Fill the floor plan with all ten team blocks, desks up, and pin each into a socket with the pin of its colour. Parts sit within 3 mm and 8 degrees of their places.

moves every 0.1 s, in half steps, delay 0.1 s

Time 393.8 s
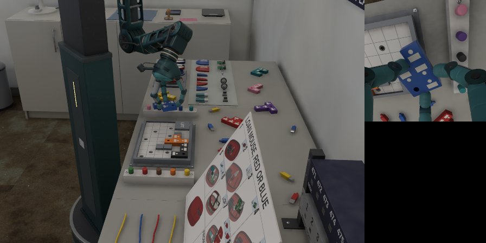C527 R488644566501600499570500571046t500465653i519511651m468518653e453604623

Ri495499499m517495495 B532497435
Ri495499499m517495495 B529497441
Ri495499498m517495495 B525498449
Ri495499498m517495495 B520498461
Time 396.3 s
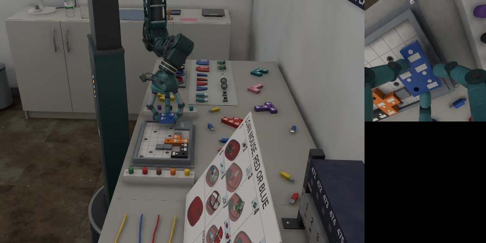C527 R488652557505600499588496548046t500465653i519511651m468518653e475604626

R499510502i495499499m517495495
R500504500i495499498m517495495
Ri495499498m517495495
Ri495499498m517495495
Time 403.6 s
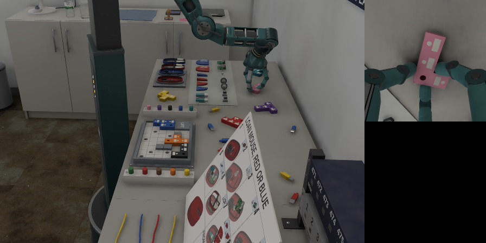C527 R577661643500600500547500412031t500477653i521512653m480512653e520592627

hold
hold
R500492500
R500482500i490494496
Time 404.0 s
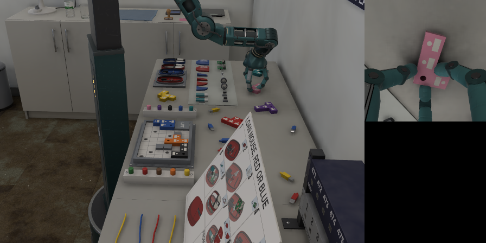C527 R577662643500600500547500412028t500478652i520512652m481511652e520592627

R500468500m510494496
R503456499
R506452496499502497500
R514454488498504495500
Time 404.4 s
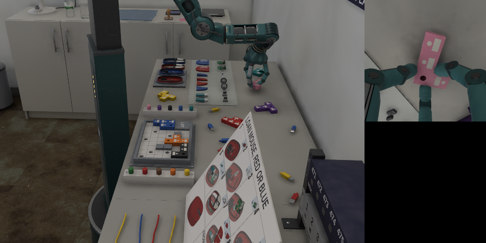C527 R577655643500600500547500412028t500478652i520512652m481511652e519592627

R523464466494508493500
R533478442491510490500
R537490416488508488500
R537498394483506489500
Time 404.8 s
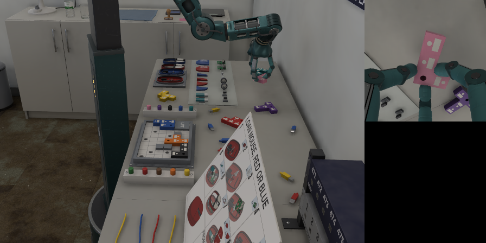C527 R582647636506600496542494410028t500478652i520512652m481511652e520592625

R529500382482504490500
R522500379484500491500
R514500378486496492500
R508500378488494493500
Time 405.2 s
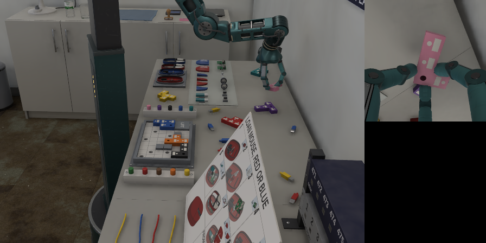C527 R589647611513598484539480410028t500478652i520512652m481511652e524589617

R499498376488490493500
R491498377490488494500
R482496378490486494500i490493495
R474496381490484494500
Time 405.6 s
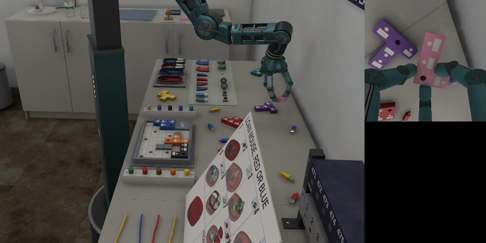C527 R589647584520595478544471415028t500478652i520512652m481511652e525586606

R464498383491480496500
R456498386491478496500
R444498390490476498500
R435498395489476500500
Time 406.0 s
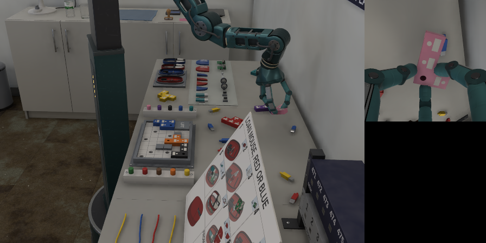C527 R582646557527593475554464424028t500478652i520512652m481511652e521584595

R426498402493476501500
R418500410497476503500i490493495
R410500415498476504500i490493495
R404500423500476506500i490493495
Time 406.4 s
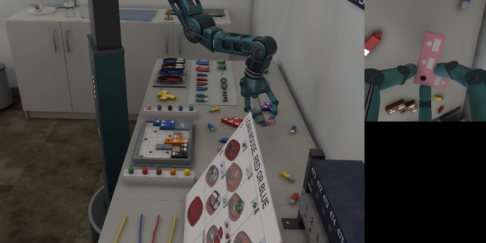C527 R566646535531592476567461437028t500478652i520512652m481511652e514583586

R396500433503476508500i490493495
R392500442505478509500i490493495
R389500449504480510500i490493495
R386502457505482513500i490493495
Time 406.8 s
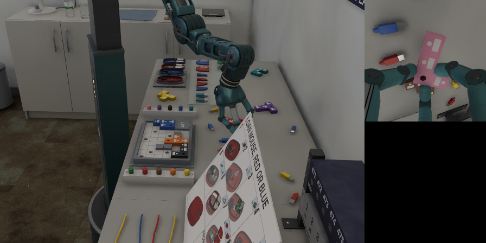C527 R543646520530594484579465449028t500478652i520511652m481511652e505582577

R384500467506484518500i490493495
R382500472507486520500i490492495
R381500479505490519500i490492495
R380500481505492519500i490492495
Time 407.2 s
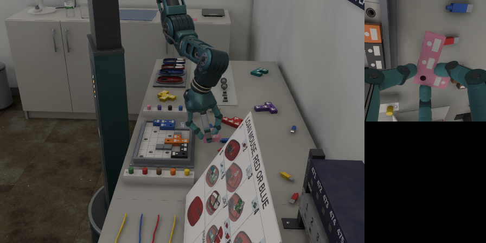C527 R517647512521597492588478459028t500478652i520511652m481511652e497580571

R379500484505492519500i491492495
R380498487505492519500i491492495
R385500491504492517500i491492495
R395502493502492516500i491492495
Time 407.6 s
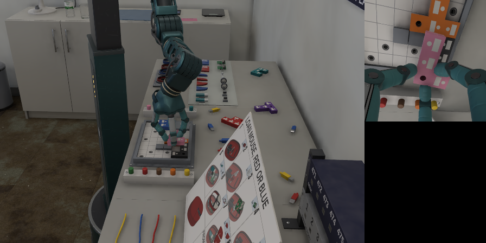C527 R490647509508600497593491464028t500478652i520511652m481511652e488580568

R417510496501494513500i491492495
R444520498501496509500i491492495
R472528499500498504500i491492495
R492530499i491492495
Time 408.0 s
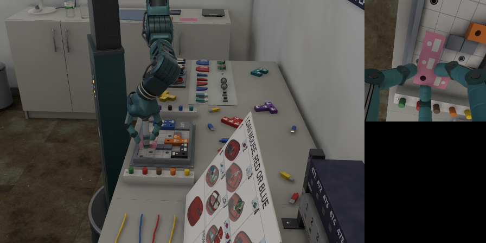C527 R472649508499600498595500469028t500478652i520511652m481511652e482581568

R500524500i491492495
R502514501i491492495
R502506501i491492495
Ri491492495
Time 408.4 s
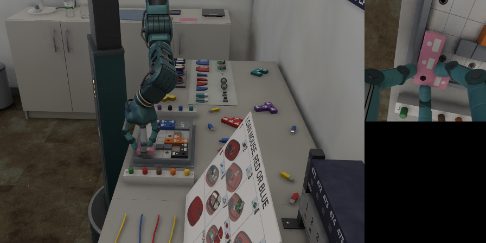C527 R471654508498600498595501469028t500478652i520511652m481511652e481579566

Ri491492495
Ri491492495
Ri491492495
R499502502i491492495
R499506502498500499500i491492495
R499508502i491492495
R500508500i491492495
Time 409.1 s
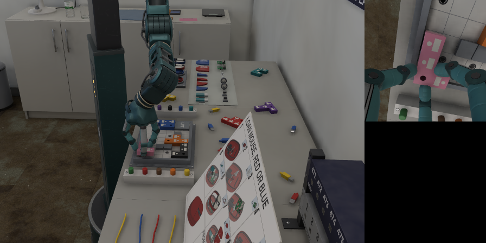C527 R471655508499600498595501469028t500478652i520511652m481511652e481580567

R499508497i491492495
R499508497i491492495
Ri491492495
R498502499i491491495
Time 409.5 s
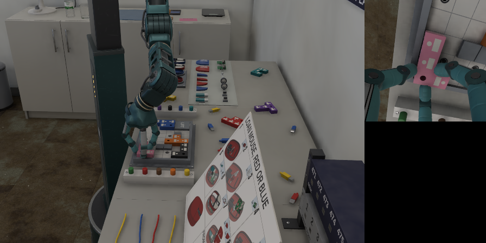C527 R470657507499600498595500469028t500478652i520511651m481511652e481579566

Ri491491495
Ri491491496
R500500500i491491495
Ri491491495
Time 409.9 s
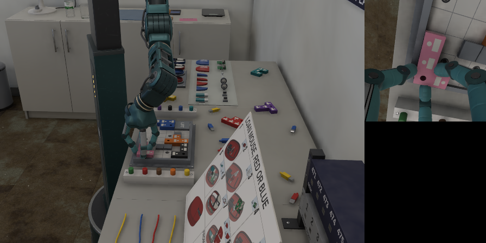C527 R470657507499600497595500469028t500478652i520511652m481511652e481578566

Rt500505499i493493497m507496497
Rt500502499i498498499m502498499
Rt500499500i501500500m499500500
Ri501501500m499501500
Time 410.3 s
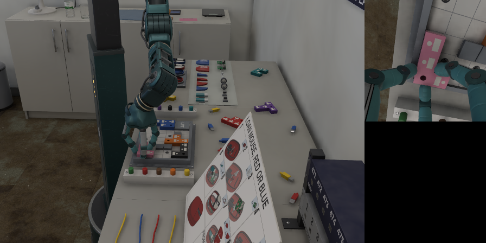C527 R470657507499600497595500469029t500478652i521512652m481511652e481578566

Rt500498500i501501500m498501500
Rt500497500i502501500m498501500
Rt500496500i503502500m497502500
Rm497502500
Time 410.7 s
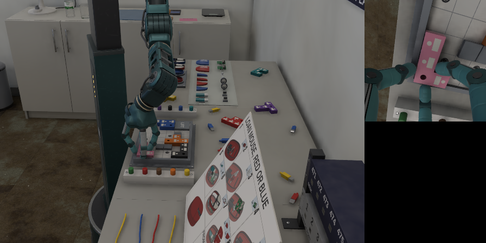C527 R470657507499600497595500469033t500475652i522513652m479512652e481578566

Ri501500500m498501500
hold
R500498500
R500490500t500501500
R500482500t500499500m499501500
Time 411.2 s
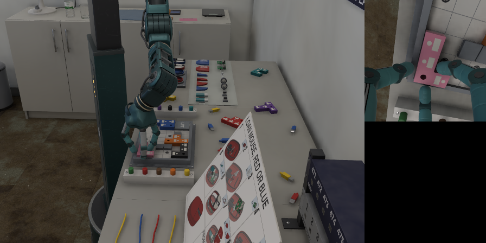C527 R470657507499600498595500469038t500473652i524514652m477513652e481578566

R499486502
R499494502i501500500
hold
hold
R501492498t500496500i503502500m497502500
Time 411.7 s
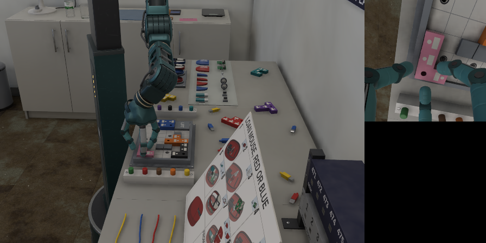C527 R470655507499600497595500469039t500472652i524514652m476514652e481580567

R503484499t500491500i508505500m492505500
R510476496496502500500t500490500i509505500m491505500
R522472488489506500500
R547476476478512495500
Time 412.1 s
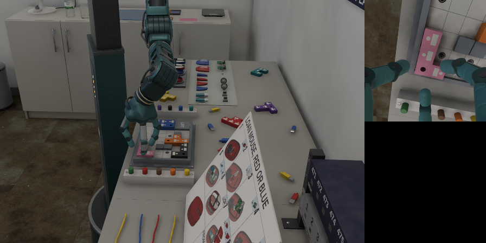C527 R471651507499600496595500468053t500465652i530517652m470517652e482581568

R571484465466520492500
R591488458457528489500
R606492458452532484500
R614492465450536479500
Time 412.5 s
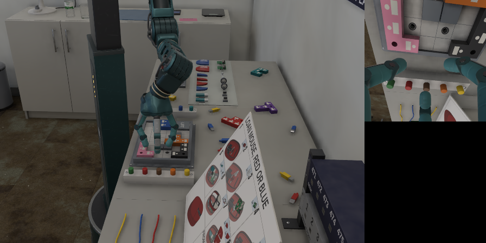C527 R486647499501596473589486456061t500461652i534519652m467519652e487583571

R617488475451542473500
R617486490456546466500
R618486503460548462500
R616488522466552458500
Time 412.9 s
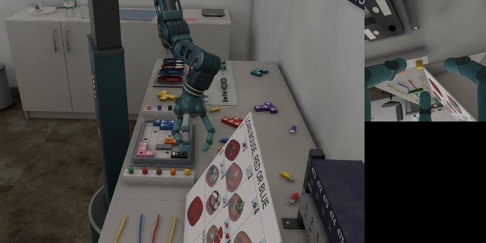C527 R511644493504580440567453443061t500461652i534519652m467519652e495586578

R613490536472556454500
R606492553480556450500
R600494566487556449500
R590498576493554449500
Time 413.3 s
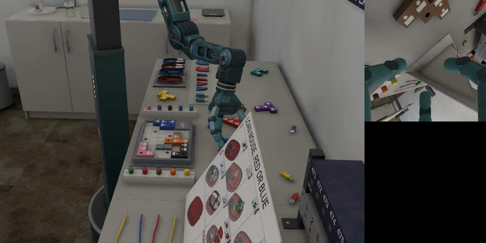C527 R536642500500564423520425438061t500461652i534519652m467519652e502590587

R582502584501552451500
R577504591508550454500
R571506595512548455500
R565508599518546458500
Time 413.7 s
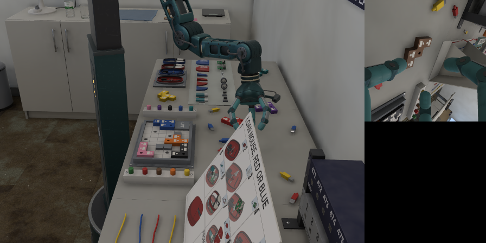C527 R555642518492565424468427440061t500461652i534519652m467519652e506593597

R561510603522544462500
R556510606525540465500
R551510606529538467500
R545510610532538470500
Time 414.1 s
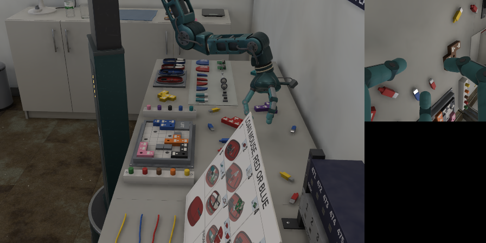C527 R569644541489578439430450448061t500461652i534519652m467519652e508595604

R540510612534536475500
R536508610535532478500
R534508612536530480500
R529508614537530483500
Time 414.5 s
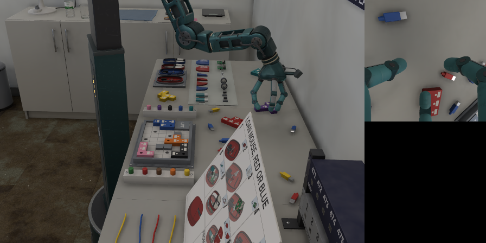C527 R578646566493593463411478461061t500461652i534519652m467519652e508596610

R527504611538528486500
R521506600534522490500
R516510580529518493500
R509520551519512495500
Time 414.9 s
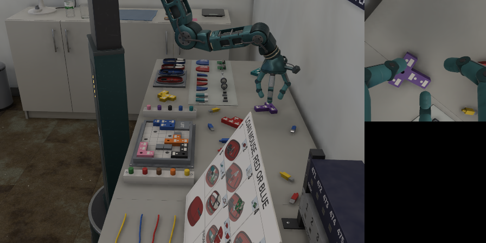C527 R584648591498599490403496477061t500461652i534519652m467519652e507598615

R504530528512506498500
R502534512
R501532503
R500524500
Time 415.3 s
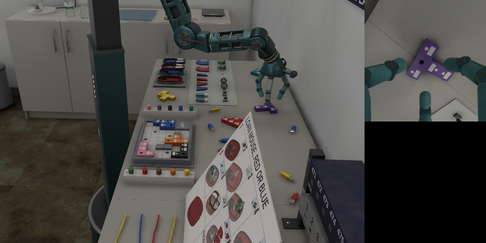C527 R586654599500600500402500482061t500461652i534519652m467519652e506598616

R498514499
R498506499
hold
hold
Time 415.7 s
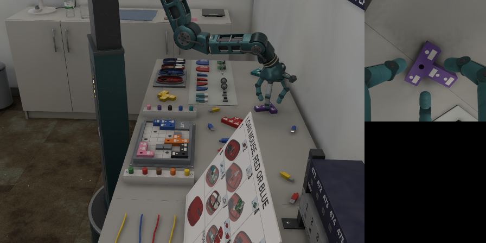C527 R585657599500600500402500482061t500461652i534519652m467519652e506598616

R502514496t500502500i498499500m502499500
R502526496t500507500i493496500m507496500
R502520496t500511500i490494500m510494500
R503510499t500511500i490494500m510494500
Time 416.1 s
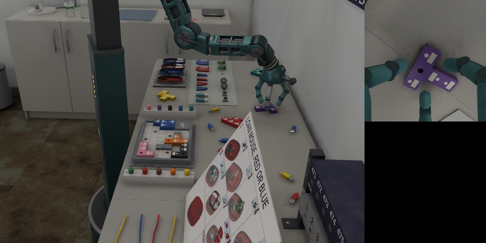C527 R586660598500600500402500482057t500464652i532518652m468518652e506598616

R500504500t500511500i490494500m510494500
Rt500501500i498499499m502499499
Rt500503499i495497498m505497498
Rt500506497i492495496m508495496
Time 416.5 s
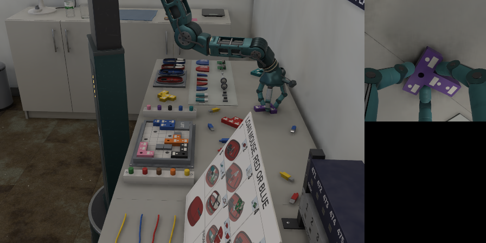C527 R586662598500600500402500482035t500474653i522513653m478513653e506598616

Rt500508497i491495496m509495496
Rt500509497i492495497m508495497
Ri494496498
R500492500t500509497i494496498
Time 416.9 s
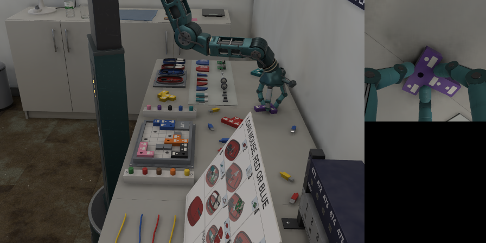C527 R586662598500600500402500482031t500474652i519511651m480511651e506598616

R502484501i494496498
R500472500
R500460500i494495497m506495497
R498452495497500501500i494495497m506495497
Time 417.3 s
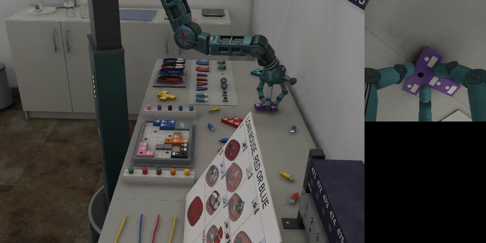C527 R586658598500600500402500482031t500474652i520511651m480511651e506598616

R496450488496498500500i494495497m506494497
R491458470488490502500i495495497m506494497
R484470446478482506500i495495497m506494497
R475482420466474508500t500510496i495494497m505494497
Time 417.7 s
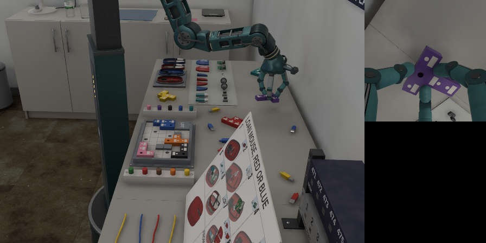C527 R585648595500600495402499479031t500474652i519511651m480511651e506598616

R466490404459468509500i495494497m505494497
R459496396457464515500i495494498m505493498
R458496394456460518500t500509497i495494498m505493498
R452496396458458524500i495494498m505493497
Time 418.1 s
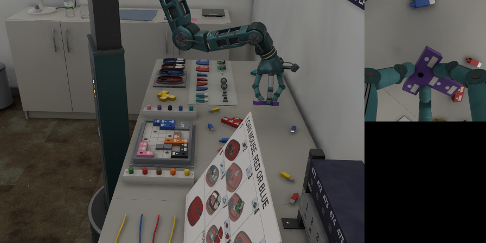C527 R578645574497594467410483460031t500474652i519511651m480511651e504598613

R447498398458456528500i495494497m505493497
R442500400461452531500i496494497m505493497
R437500402464450535500i496494497m504493497
R431498404468448541500t500510496i496494497m504493497
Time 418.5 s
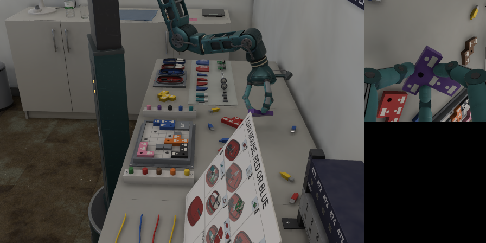C527 R566645550496579439433452443031t500474652i519511651m481511651e501599610

R427498411471444544500i496494498m504493497
R422498416476440548500i496494498m504493497
R417496422480440552500t500509497i497494498m504493498
R414496430488440554500i496493498m504493498
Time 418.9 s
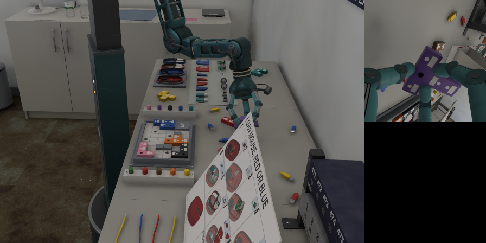C527 R550644530503563422480424438031t500474652i520511651m480511651e496600608

R412500440497438555500i497493498m504493498
R410500452503440555500t500510496i497493498m504492497
R407500463508442553500i497493498m504492497
R403500477516442550500i497493498m504492497
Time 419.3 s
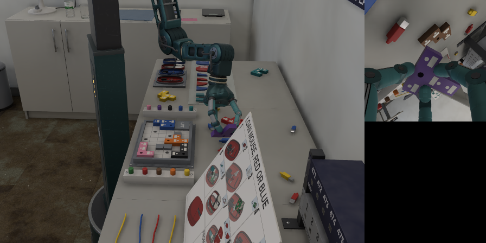C527 R531644516514564424539426445031t500474652i520511651m480511651e492600604

R401500489523444549500t500509497i497493498m503492498
R396498505530448547500i497493498m503492498
R395500519536450543500i497493498m503492498
R396502532542454539500t500510496i498493498m503492497
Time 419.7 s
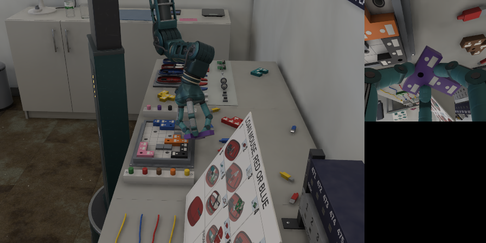C527 R509645514516581443581457462031t500474652i520511651m480511652e487599600

R395504543544458534500i498493498m503492497
R401504550545464527500i498493498m503492497
R410506554545468523500i497493498m503492498
R429512546538474518500i497493498m503492498
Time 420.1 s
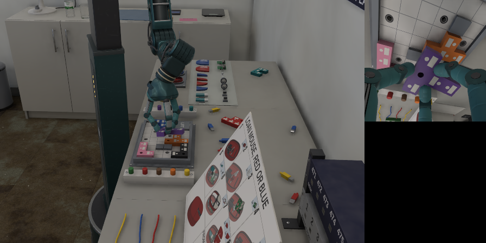C527 R485646524507597477598488482031t500474652i520511651m480511651e483599597

R448518537530482512500i497493498m503492498
R471524523517490507500i497493498m503492497
R487526510i498493498m503492497
R497520503502500501500i498493498m503492497
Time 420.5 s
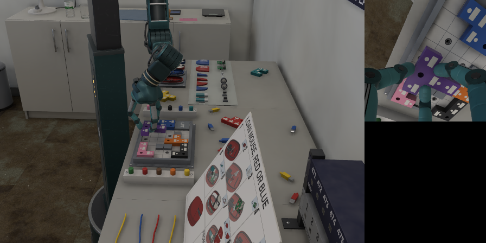C527 R473650533500600499600500495031t500474652i520511651m480511651e480599597

R500512500i497493498m503492498
R503506499i497493498m503492498
Ri497493498m503492498
R500500500i498493498m503492498
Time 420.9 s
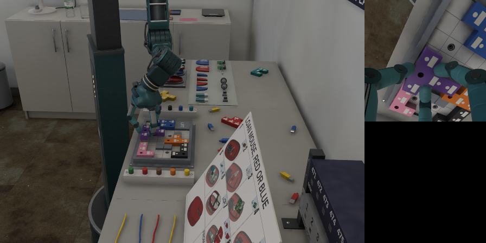C527 R473653533499600500600501495031t500474652i520511651m480511651e480599597

Ri498493498m503492498
Ri498493498m503492498
R500502500501500498500i498493498m503492498
R501504498i498493498m503492497
R501506498501500498500i498493498m503492497
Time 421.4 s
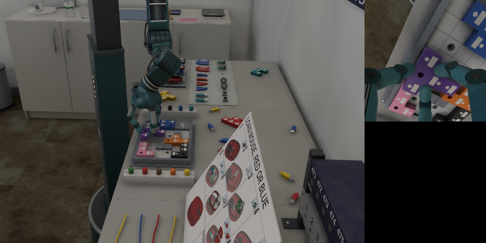C527 R473653533500600500600500495031t500474652i520511651m480511651e480599597

R500508500i498493498m503492497
R500510500i498493498m503493498
R500510500i498493498m503493498
R500510500i498493498m503493498
